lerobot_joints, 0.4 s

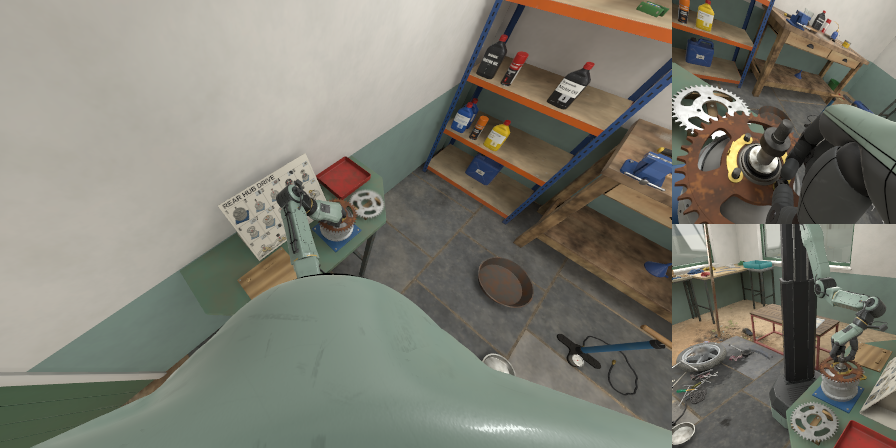R joints -13 22 74 -42 -99 103, 636 -18 140, 13 -8 -99, -6 -100 7, 0, tips 23 41 129, 24 69 131, 8 53 80, -13 50 71. Torso joints 807. Base. Head -3 58. Camera 98 -3 973, 53 -3 -85, -5 -100 0
{"j1.pos": -13.5, "j2.pos": 21.7, "j3.pos": 74.1, "j4.pos": -42.1, "j5.pos": -99.3, "j6.pos": 103.2, "grip.pos": 0, "thumb_x.pos": 22.6, "thumb_y.pos": 41.5, "thumb_z.pos": 128.8, "index_x.pos": 24.4, "index_y.pos": 69.3, "index_z.pos": 130.8, "middle_x.pos": 7.8, "middle_y.pos": 52.7, "middle_z.pos": 79.9, "ring_x.pos": -13.4, "ring_y.pos": 49.7, "ring_z.pos": 71.2, "t1.pos": 807.0, "forward.pos": 0.0, "left.pos": 0.0, "turn_left.pos": 0.0, "pan.pos": -3.1, "tilt.pos": 58.1}

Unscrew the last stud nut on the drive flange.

{"j1.pos": -12.6, "j2.pos": 15.1, "j3.pos": 83.5, "j4.pos": -41.6, "j5.pos": -89.6, "j6.pos": 88.5, "grip.pos": 0, "thumb_x.pos": 23.8, "thumb_y.pos": 51.4, "thumb_z.pos": 124.0, "index_x.pos": 25.6, "index_y.pos": 61.2, "index_z.pos": 126.8, "middle_x.pos": 7.8, "middle_y.pos": 53.7, "middle_z.pos": 76.9, "ring_x.pos": -13.4, "ring_y.pos": 51.4, "ring_z.pos": 68.0, "t1.pos": 807.0, "forward.pos": 0.0, "left.pos": 0.0, "turn_left.pos": 0.0, "pan.pos": -3.1, "tilt.pos": 58.0}
